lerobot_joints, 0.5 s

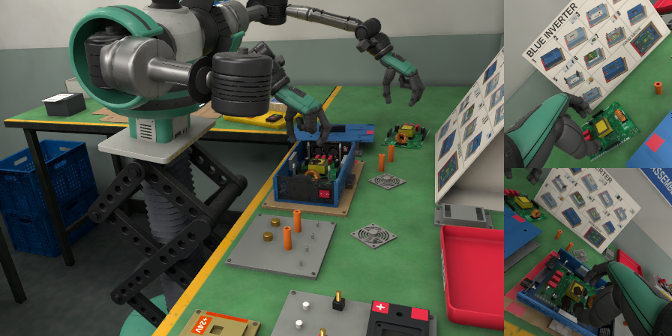R joints 93 19 -96 129 47 -100 109, 354 41 114, 0 0 -100, 100 -2 0, 50, tips 15 14 124, 24 79 126, 6 79 126, -10 40 66, -21 39 59. L joints 120 76 -123 99 83 -42 15, 553 372 117, 0 2 -100, -98 20 0, 50, tips 15 -14 125, 24 -80 126, 6 -80 125, -10 -41 66, -22 -39 59. Torso joints 241. Base. Camera 595 -930 492, -34 85 -41, 94 34 -8
{"right_j1.pos": 92.6, "right_j2.pos": 19.0, "right_j3.pos": -96.1, "right_j4.pos": 128.5, "right_j5.pos": 46.7, "right_j6.pos": -100.2, "right_j7.pos": 108.8, "right_grip.pos": 52, "right_thumb_x.pos": 15.4, "right_thumb_y.pos": 14.1, "right_thumb_z.pos": 124.4, "right_index_x.pos": 24.0, "right_index_y.pos": 78.8, "right_index_z.pos": 125.7, "right_middle_x.pos": 6.3, "right_middle_y.pos": 79.5, "right_middle_z.pos": 125.9, "right_ring_x.pos": -9.7, "right_ring_y.pos": 40.3, "right_ring_z.pos": 65.9, "right_little_x.pos": -20.9, "right_little_y.pos": 39.4, "right_little_z.pos": 59.5, "left_j1.pos": 119.5, "left_j2.pos": 75.6, "left_j3.pos": -122.9, "left_j4.pos": 99.5, "left_j5.pos": 83.3, "left_j6.pos": -42.0, "left_j7.pos": 15.4, "left_grip.pos": 53, "left_thumb_x.pos": 14.7, "left_thumb_y.pos": -14.2, "left_thumb_z.pos": 124.7, "left_index_x.pos": 24.0, "left_index_y.pos": -79.6, "left_index_z.pos": 125.6, "left_middle_x.pos": 5.9, "left_middle_y.pos": -79.6, "left_middle_z.pos": 125.4, "left_ring_x.pos": -9.7, "left_ring_y.pos": -40.6, "left_ring_z.pos": 65.6, "left_little_x.pos": -21.6, "left_little_y.pos": -39.0, "left_little_z.pos": 59.4, "t1.pos": 240.6, "forward.pos": 0.0, "left.pos": 0.0, "turn_left.pos": 0.0}

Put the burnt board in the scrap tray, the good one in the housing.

{"right_j1.pos": 92.7, "right_j2.pos": 18.8, "right_j3.pos": -96.1, "right_j4.pos": 128.6, "right_j5.pos": 46.7, "right_j6.pos": -100.4, "right_j7.pos": 109.0, "right_grip.pos": 52, "right_thumb_x.pos": 15.4, "right_thumb_y.pos": 14.2, "right_thumb_z.pos": 124.5, "right_index_x.pos": 24.0, "right_index_y.pos": 78.4, "right_index_z.pos": 125.7, "right_middle_x.pos": 6.3, "right_middle_y.pos": 79.5, "right_middle_z.pos": 125.8, "right_ring_x.pos": -9.8, "right_ring_y.pos": 40.3, "right_ring_z.pos": 65.7, "right_little_x.pos": -21.3, "right_little_y.pos": 39.6, "right_little_z.pos": 58.9, "left_j1.pos": 119.6, "left_j2.pos": 75.8, "left_j3.pos": -122.9, "left_j4.pos": 99.6, "left_j5.pos": 83.2, "left_j6.pos": -42.0, "left_j7.pos": 15.3, "left_grip.pos": 52, "left_thumb_x.pos": 14.8, "left_thumb_y.pos": -14.2, "left_thumb_z.pos": 124.8, "left_index_x.pos": 24.0, "left_index_y.pos": -79.7, "left_index_z.pos": 125.6, "left_middle_x.pos": 5.9, "left_middle_y.pos": -79.6, "left_middle_z.pos": 125.3, "left_ring_x.pos": -9.7, "left_ring_y.pos": -40.6, "left_ring_z.pos": 65.1, "left_little_x.pos": -21.2, "left_little_y.pos": -38.9, "left_little_z.pos": 58.9, "t1.pos": 240.7, "forward.pos": 26.2, "left.pos": -1.2, "turn_left.pos": 0.1}
